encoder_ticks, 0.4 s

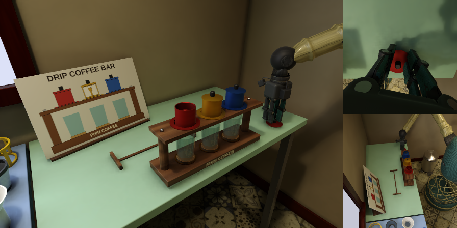R joints 149 58 20 123 107 65 -120, 587 -389 32, -1 0 -100, -31 -95 1, 28. Torso joints 459. Camera 210 367 433, 74 -50 -45, -58 -82 -3
3747,2711,2275,3442,3263,2784,688,28,459

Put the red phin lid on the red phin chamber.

3747,2711,2275,3442,3264,2785,687,8,459
